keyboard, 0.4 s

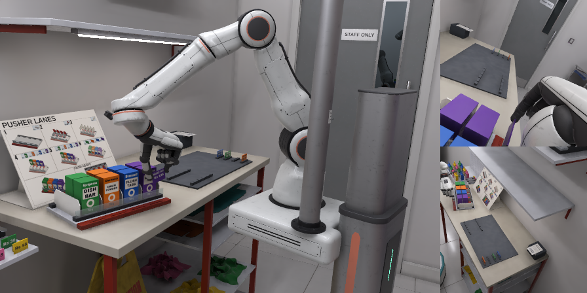R -183 389 1311, -4 96 26, 64 -18 74, 30, tips 21 32 176, 21 102 178, 9 64 89, -14 61 79, -31 60 72. Base. Camera 513, 1 22 98, 100 -5 0

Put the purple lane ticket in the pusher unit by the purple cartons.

> a4 f47 s9 i1 e1 x15
